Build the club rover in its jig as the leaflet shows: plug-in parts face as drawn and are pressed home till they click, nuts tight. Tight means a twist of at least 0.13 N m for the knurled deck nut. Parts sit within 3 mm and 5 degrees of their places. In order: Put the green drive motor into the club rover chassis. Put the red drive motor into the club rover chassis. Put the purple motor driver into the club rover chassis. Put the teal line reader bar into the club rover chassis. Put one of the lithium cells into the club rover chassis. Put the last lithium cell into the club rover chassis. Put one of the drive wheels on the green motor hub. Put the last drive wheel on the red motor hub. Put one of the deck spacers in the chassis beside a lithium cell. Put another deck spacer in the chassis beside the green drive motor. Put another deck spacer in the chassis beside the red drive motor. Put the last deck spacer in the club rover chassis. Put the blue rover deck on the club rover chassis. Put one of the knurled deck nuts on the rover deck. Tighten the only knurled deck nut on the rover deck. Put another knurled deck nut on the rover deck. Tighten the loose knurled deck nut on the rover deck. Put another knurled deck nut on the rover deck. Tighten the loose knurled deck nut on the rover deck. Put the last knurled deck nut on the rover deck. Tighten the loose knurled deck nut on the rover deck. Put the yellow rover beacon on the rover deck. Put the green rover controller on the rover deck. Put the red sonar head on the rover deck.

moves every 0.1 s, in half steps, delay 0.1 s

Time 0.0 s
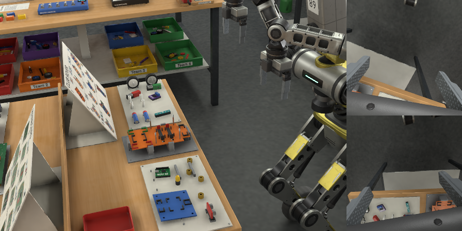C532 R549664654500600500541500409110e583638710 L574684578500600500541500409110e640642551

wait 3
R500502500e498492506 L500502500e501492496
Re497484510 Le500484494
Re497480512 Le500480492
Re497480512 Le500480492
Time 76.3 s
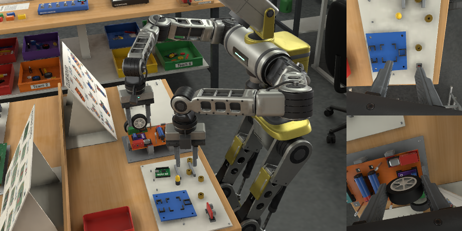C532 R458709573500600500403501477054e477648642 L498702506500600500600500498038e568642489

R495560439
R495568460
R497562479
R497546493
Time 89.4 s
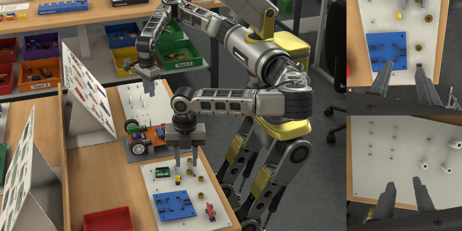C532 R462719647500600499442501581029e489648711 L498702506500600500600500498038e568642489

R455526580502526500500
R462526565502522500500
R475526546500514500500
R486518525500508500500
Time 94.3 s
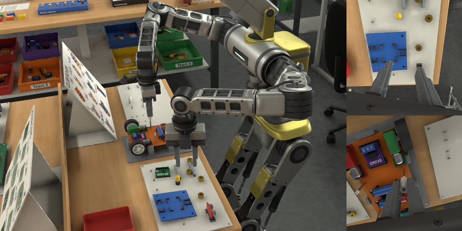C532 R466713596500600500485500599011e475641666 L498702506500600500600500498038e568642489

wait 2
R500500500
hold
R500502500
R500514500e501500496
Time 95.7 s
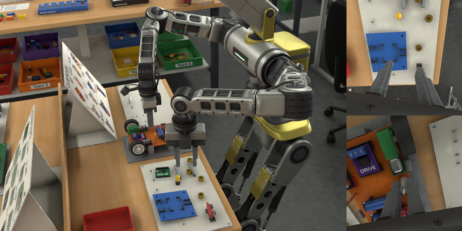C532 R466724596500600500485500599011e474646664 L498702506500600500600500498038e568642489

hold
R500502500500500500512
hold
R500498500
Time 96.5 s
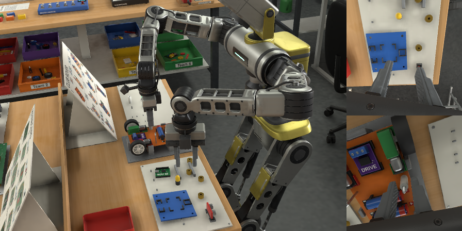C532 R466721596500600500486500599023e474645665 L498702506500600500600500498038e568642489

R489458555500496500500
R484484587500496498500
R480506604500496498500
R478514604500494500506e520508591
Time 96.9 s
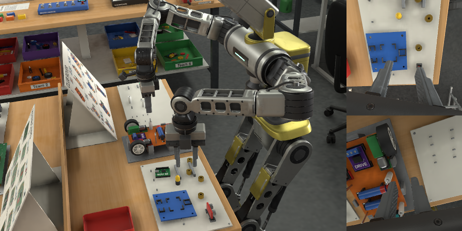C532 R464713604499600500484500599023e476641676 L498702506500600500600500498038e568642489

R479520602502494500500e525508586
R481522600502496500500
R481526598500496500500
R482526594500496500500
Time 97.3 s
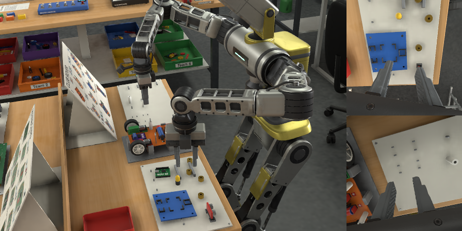C532 R460716626500600500480500598029e481644696 L498702506500600500600500498038e568642489

R484530589502496500500
R484530578502496499500
R488528559500496498500
R493524537500498500500
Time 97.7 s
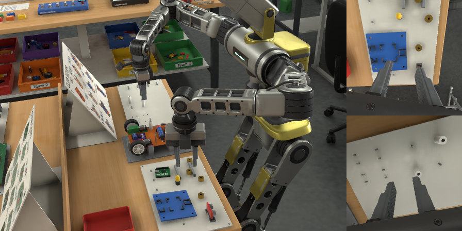C532 R457722646500600500477500597029e488650710 L498702506500600500600500498038e568642489

R496516516
hold
R500500500
hold
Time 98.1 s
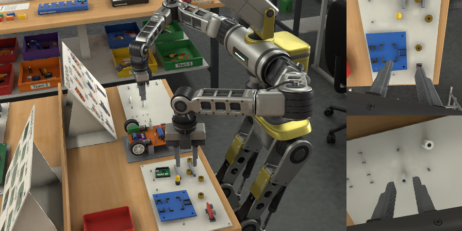C532 R455726653500600500476500597029e490652713 L498702506500600500600500498038e568642489

R500502500
R498514500
R498528500
R500532500e492500490
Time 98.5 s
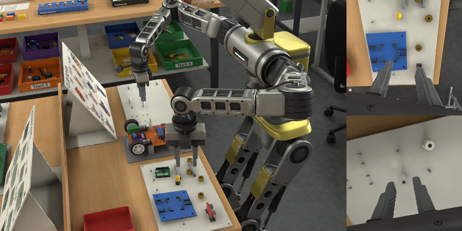C532 R455728653500600500476500597029e490652713 L498702506500600500600500498038e568642489

R500528498e494500492
R500516500
hold
hold
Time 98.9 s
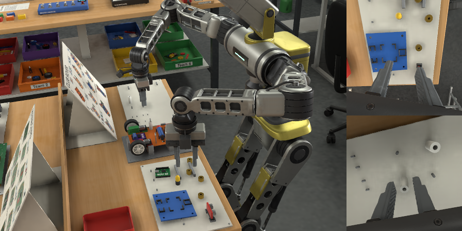C532 R455733653500600500476500597029e489653711 L498702506500600500600500498038e568642489

R500500500500500500471
hold
hold
hold
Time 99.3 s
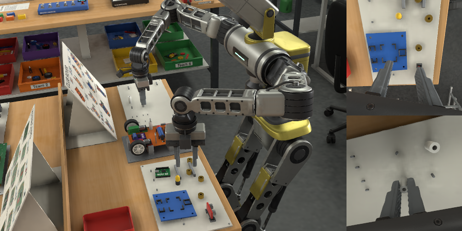C532 R455733653500600500476500597012e489653711 L498702506500600500600500498038e568642489

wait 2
R500486500
R501468496
R503446480
R507434459500498500500
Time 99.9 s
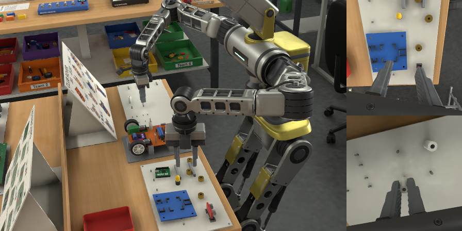C532 R455728652500600500476500597012e490652712 L498702506500600500600500498038e568642489

R513438435
R519450416500496500500
R520464404500496500500e465466430
R521472398500496500500
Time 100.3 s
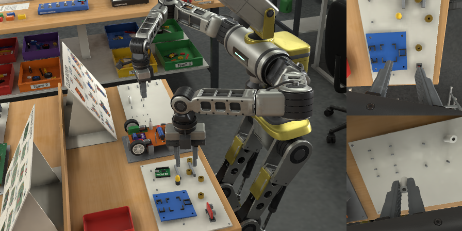C532 R458716637500600500474500596012e485646705 L498702506500600500600500498038e568642489

R521478398500496500500
R521484398
R521488398498496500500
R521490398498496500500
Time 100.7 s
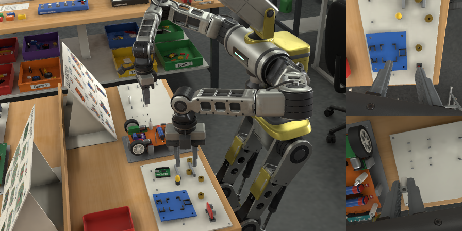C532 R463712615500600501471499596012e478641686 L498702506500600500600500498038e568642489

R521492400500496500500e489490407
R521492402500496500500e495490406
R520492404498496500500
R520494406498496500500
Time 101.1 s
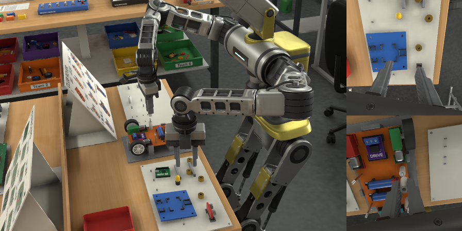C532 R467710594500600501468499595012e475639666 L498702506500600500600500498038e568642489

R518500412
R519502418500496502500
R514506438
R509510459
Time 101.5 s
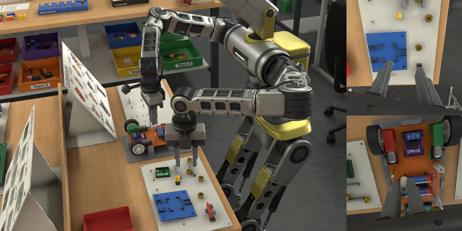C532 R471710576500600501466499594012e477641648 L498702506500600500600500498038e568642489

R503508480498500500500
hold
hold
hold
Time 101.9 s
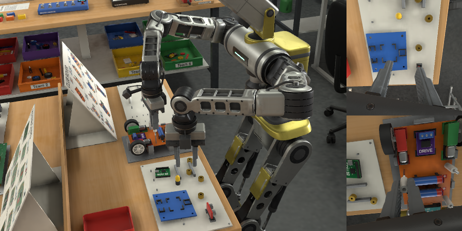C532 R472711572500600500466500594012e478643643 L498702506500600500600500498038e568642489

hold
R500504500
R500506500
R500508500
R500510500
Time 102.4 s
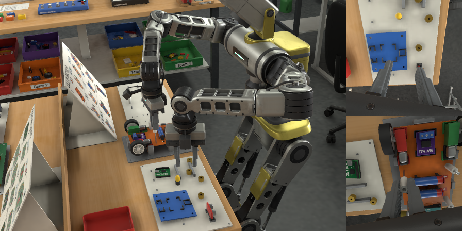C532 R472712572500600500466500594012e478643643 L498702506500600500600500498038e568642489

R500512500
R500510500
R500506500
hold
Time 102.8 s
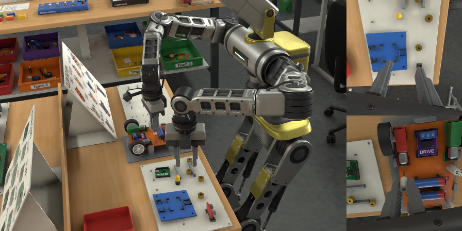C532 R472714572500600500466500594012e477644643 L498702506500600500600500498038e568642489

hold
hold
R500512500
R500526500
R500536500
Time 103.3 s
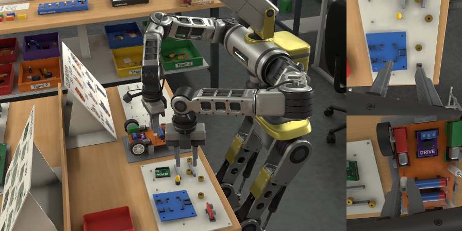C532 R472715572500600500466500594012e477644642 L498702506500600500600500498038e568642489

R500538500
R500532500
R500522500
R500512500
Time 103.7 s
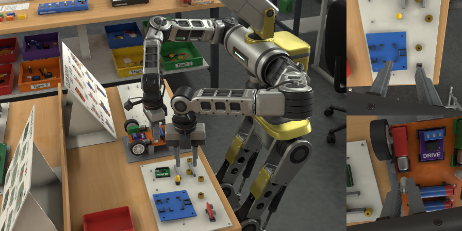C532 R472723572500600500466500594012e477648642 L498702506500600500600500498038e568642489

R500508500
hold
hold
R500502500500500500511
hold
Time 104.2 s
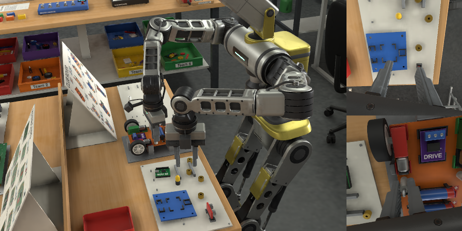C532 R472724572500600500466500594012e477649641 L498702506500600500600500498038e568642489

hold
hold
R500496500
R500482500
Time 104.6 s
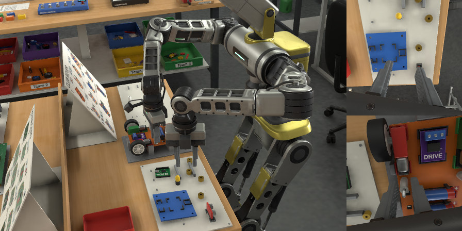C532 R472725572500600500466500594023e476649641 L498702506500600500600500498038e568642489

R500462500
R499440504
R494430517
R482446551500502500500
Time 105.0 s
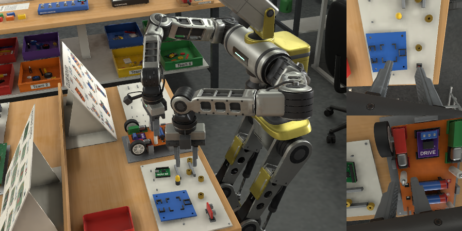C532 R471715573500600500466500594023e477646643 L498702506500600500600500498038e568642489

R470474585
R462496604500504500500e490484596
R461506606
R463512606502504498500
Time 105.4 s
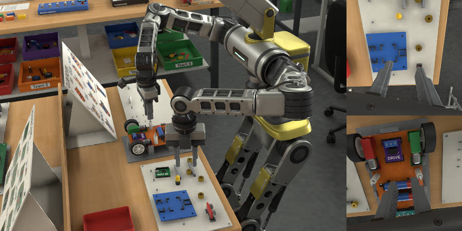C532 R466710588499600499467500594023e475640658 L498702506500600500600500498038e568642489

R463514606502504498500
R461516606500504500500
R462518604500504500506
R464520603
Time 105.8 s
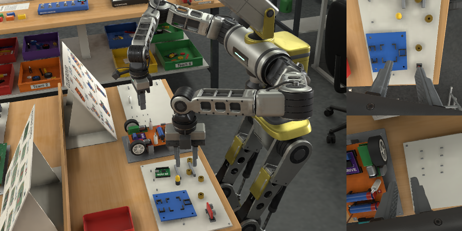C532 R458713611500600500470500595023e476642679 L498702506500600500600500498038e568642489

R464520603502502500500
R465520601502504500500e525514569
R465520597e528510564
R466520593500504500500
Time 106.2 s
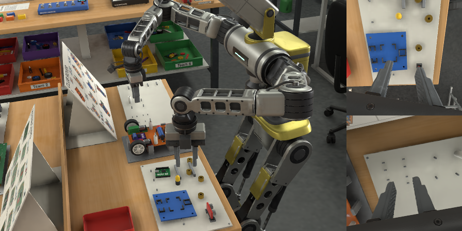C532 R450717635500600500473500596029e481646696 L498702506500600500600500498038e568642489

R467520591
R467524589500504500500
R470526584
R477524563
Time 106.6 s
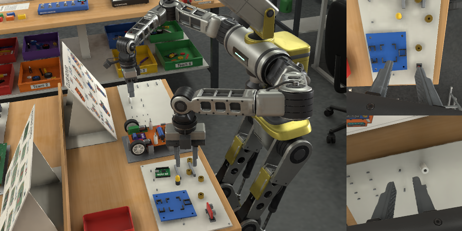C532 R443721652500600499475501597029e487650708 L498702506500600500600500498038e568642489

R485522540502502500500
R492512519
hold
R500500500500500500500
